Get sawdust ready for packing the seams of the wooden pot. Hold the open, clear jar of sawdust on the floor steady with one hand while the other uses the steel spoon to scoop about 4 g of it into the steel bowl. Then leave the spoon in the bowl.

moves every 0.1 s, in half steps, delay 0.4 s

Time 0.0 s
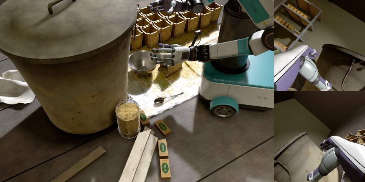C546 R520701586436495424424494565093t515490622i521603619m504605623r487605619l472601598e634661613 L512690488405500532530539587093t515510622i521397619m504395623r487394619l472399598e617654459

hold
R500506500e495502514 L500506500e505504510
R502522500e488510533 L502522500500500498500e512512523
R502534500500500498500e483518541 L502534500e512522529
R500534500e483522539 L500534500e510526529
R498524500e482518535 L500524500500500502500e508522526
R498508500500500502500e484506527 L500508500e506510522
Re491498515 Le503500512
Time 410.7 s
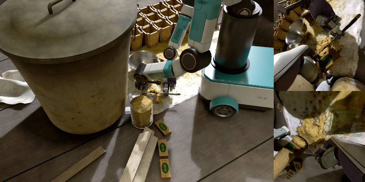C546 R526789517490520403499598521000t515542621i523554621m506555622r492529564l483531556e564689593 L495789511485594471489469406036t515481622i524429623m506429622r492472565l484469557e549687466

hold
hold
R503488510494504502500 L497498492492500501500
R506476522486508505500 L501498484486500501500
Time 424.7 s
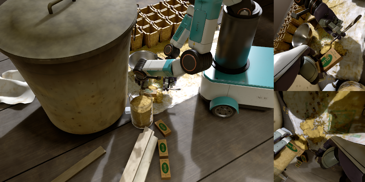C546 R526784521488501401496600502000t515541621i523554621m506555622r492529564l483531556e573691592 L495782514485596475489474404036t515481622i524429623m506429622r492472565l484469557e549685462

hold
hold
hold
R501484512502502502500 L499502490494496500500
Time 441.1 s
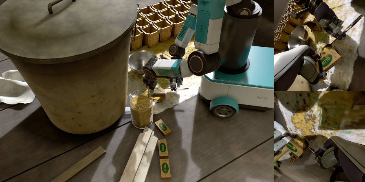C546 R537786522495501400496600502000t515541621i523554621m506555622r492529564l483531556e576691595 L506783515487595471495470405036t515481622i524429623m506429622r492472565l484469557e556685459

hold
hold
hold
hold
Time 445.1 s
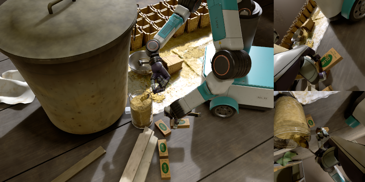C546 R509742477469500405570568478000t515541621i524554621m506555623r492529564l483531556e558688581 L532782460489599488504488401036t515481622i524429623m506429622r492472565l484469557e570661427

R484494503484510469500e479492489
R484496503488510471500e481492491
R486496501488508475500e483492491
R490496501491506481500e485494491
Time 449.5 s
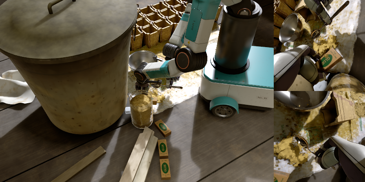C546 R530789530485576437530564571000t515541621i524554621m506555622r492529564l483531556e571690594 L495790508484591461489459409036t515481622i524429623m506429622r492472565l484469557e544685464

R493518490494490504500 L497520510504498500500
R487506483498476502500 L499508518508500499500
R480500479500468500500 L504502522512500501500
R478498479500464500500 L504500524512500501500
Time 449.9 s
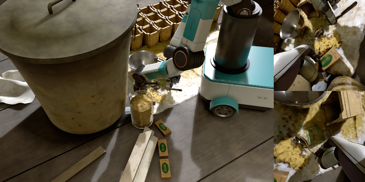C546 R530794530481573434532568566000t515541621i524554621m506555622r492529564l483531556e572691593 L493794509487592463495462408036t515481622i524429623m506429622r492472565l484469557e542686468

R479498481500466500500 L504500522510500499500
R479498483500468500500 L501500518510500499500
R483498489500476500500t500509496 L501498510
R490500495500486500500e475494490
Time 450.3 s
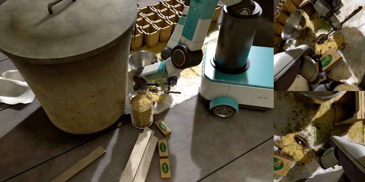C546 R527797527492571430518570569000t515541621i524554621m506555622r492529564l483531556e567690589 L493797513487594469496469405036t515481622i524429623m506429622r492472565l484469557e541687471

R496502498490494499500
R500502502478500500500
R503500508470504502500 L502496500
R504492506468506506500 L504490500
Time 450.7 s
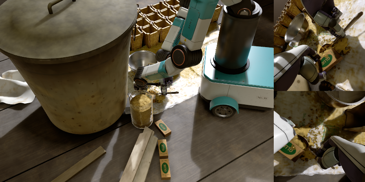C546 R524796524507570429504571571000t515541621i524554621m506555622r492529564l483531556e559689584 L493797517487596474496474404036t515481622i524429623m506429622r492472565l484469557e541687472

R510484505468506506500 L506482500
R514476503468506506500 L510474497
R512472503466506506500 L512468497
R516470501464504506500 L512464497
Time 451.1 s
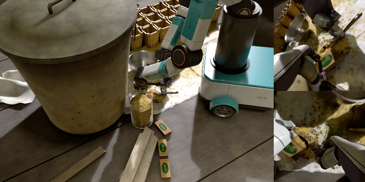C546 R524796523507560420503580560000t515541621i524554621m506555622r492529564l483531556e559689588 L493796517487596474496474404036t515481622i524429623m506429622r492472565l484469557e541687472

R516468501466504506500 L514462499
R518468501466504506500 L516460497
R514472499468504506500 L514464497
R512478497472502506500 L512470497
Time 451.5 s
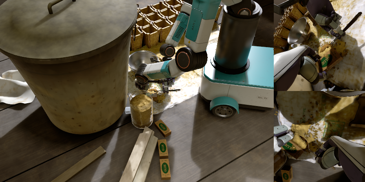C546 R526791523501539408501592539000t515541621i524554621m506555622r492529564l483531556e566689597 L495791516487596474496474404036t515481622i524429623m506429622r492472565l484469557e545686466

R508486497480502505500 L506480500
R504494498 L504492498
hold
hold
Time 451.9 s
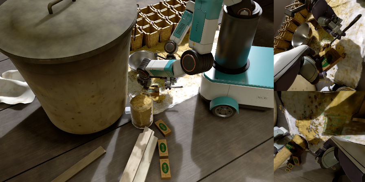C546 R529783524496513401498599513000t515541621i524554621m506555622r492529564l483531556e573690601 L499782516487596474495474404036t515481622i524429623m506429622r492472565l484469557e549684460

hold
hold
hold
hold
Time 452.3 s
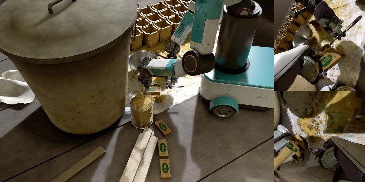C546 R530782523495506400496600507000t515541621i524554621m506555622r492529564l483531556e576690600 L500781515487596474496474404036t515481622i524429623m506429622r492472565l484469557e550683458

hold
L500498500e492498495
Le483492489
Re492498505 Le477490486
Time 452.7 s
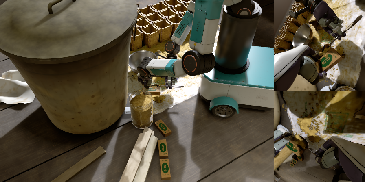C546 R530782523495506400496600507000t515541621i524554621m506555622r492529564l483531556e575690600 L499781515487596474496474404036t515481622i524429623m506429622r492472565l484469557e550683458

R500490504500502500500 L500502494498498500500
R503476514502508502500 L501506482492496501500
R503458518502516504500t502509497i498493498m500497499 L514510469488494499500
R501446518502520504500 L539512459492494499500
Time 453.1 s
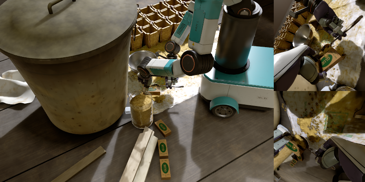C546 R530782523495506400496600507000t515541621i524554621m506555622r492529564l483531556e576690600 L499780515487596474496474404036t515481622i524429623m506429622r492472565l484469557e548683457

R498440506500518502500 L565512455
R495442482498514502500 L581510456506500502500
R489450463 L583506450512500501500
R486460451498504500500 L574502435512500501500
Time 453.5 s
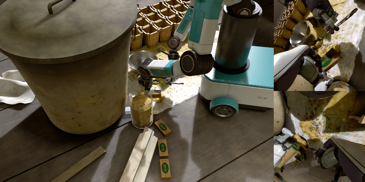C546 R530776526487508401495599509000t515541621i523554621m506555622r492529564l483531556e579689608 L501782510489594468499468405036t515481622i524429623m506429622r492472565l484469557e548682455

R484466447 L556500420512500501500
R484468445 L542496411512498499500
R486472451 L528494414510496499500
R489478463 L517494433506498500500
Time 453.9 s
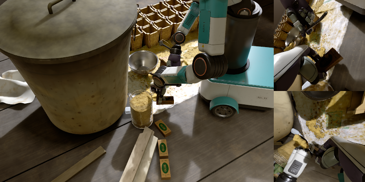C546 R528764521479507403494599509000t515541621i523553621m506555623r492529564l483531556e584687614 L519784499488596473500473404036t515481622i524429623m506429622r492472565l484469557e558677445

R494484470500500498500 L510496449506498500500e472468472
R494486474 L511496453e476474478
R492482471498500498500 L510496449504498500500e497478480
R489478461498500496500 L514496443506498500500e533486488
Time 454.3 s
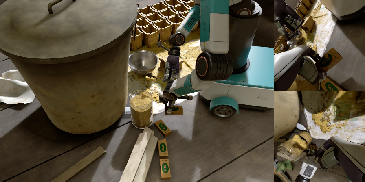C546 R525758510478507403495599509000t515541621i523553621m506555623r492529564l483531556e587689606 L527783481488597480501480402036t515481622i524429623m506429622r492472565l484469557e557666431

R486474451499500492500 L516496439506498500500
R486474443499500486500e479506457 L515494451506498500500
R486476439496500478500 L507496463504498502500
R484474437496498474500 L503498482502500502500
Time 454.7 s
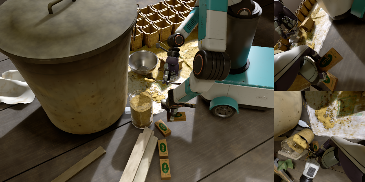C546 R523754504478507403497600508000t515541621i523553621m506555623r492529564l483531556e587690601 L529783470489598483503484401036t515481622i524429623m506429622r492472565l484469557e553660426

R483474435496498470500
R481476435496500468500
R484478439494500466500t501510496i499494498e447494454
R483484461492502467500e442494480
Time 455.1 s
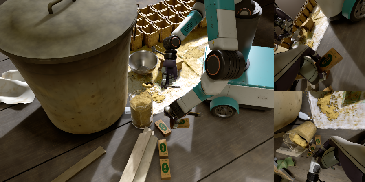C546 R520749491479508402509599506000t515541621i523553621m506555623r492529564l483531556e583691591 L532782460489599487504488401036t515481622i524429623m506429622r492472565l484469557e564659425

R483492485490506469500e452496499
R486494497488508469500e460496507
R484494501486510469500e465494509
R484494505486510469500e469494508
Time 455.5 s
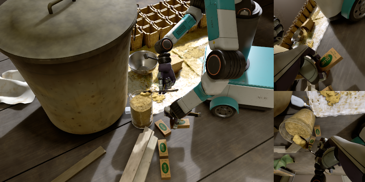C546 R516744477481508402534594501000t515541621i523553621m506555623r492529564l483531556e573690579 L532782460489599487504488401036t515481622i524429623m506429622r492472565l484469557e564659425

R484496505486510471500e470494506
R484496503486510471500e472494502 L498498500
R484496503486510469500e474494500
R484494503486508469500e476494498 L500500500
